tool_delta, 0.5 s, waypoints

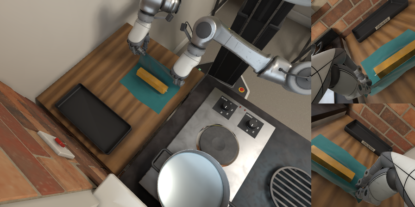R -58 660 524, 5 100 6, -64 8 -76, 0, tips 17 40 135, 25 51 134, 5 49 135, -11 51 132. L 96 662 391, 5 100 6, 65 -8 76, 0, tips 17 -41 135, 26 -51 135, 5 -52 136, -11 -51 132. Base. Camera 1620, 0 92 39, 100 0 0

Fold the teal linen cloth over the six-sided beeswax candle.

R500582520511500500500t503528489i495487494m501494496 L500420520490501500500t504470487i494514494m500508495 B500500500
